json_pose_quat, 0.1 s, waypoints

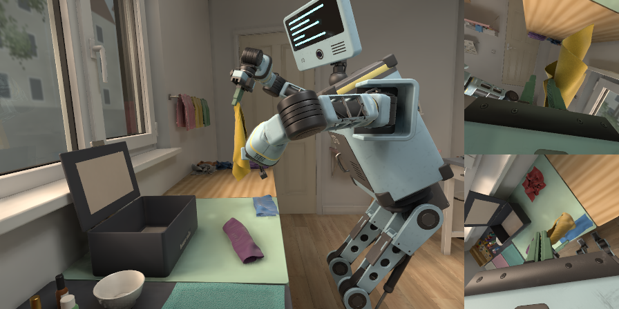R 519 -26 441, 38 19 -91, -40 -85 -34, 2. L 449 8 233, 12 -98 -14, 99 13 -1, 24. Base. Camera 396 1146 389, 12 -98 -14, -99 -12 -5
{"right": {"position": [0.519, -0.026, 0.441], "rotation": [0.140, -0.948, 0.236, -0.163], "gripper": 0.002}, "left": {"position": [0.449, 0.008, 0.233], "rotation": [0.491, 0.497, 0.567, -0.436], "gripper": 0.024}, "base": [0.000, 0.000, 0.000]}

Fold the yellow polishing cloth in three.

{"right": {"position": [0.519, -0.027, 0.440], "rotation": [0.139, -0.946, 0.241, -0.165], "gripper": 0.000}, "left": {"position": [0.450, 0.004, 0.233], "rotation": [0.484, 0.503, 0.563, -0.443]}}
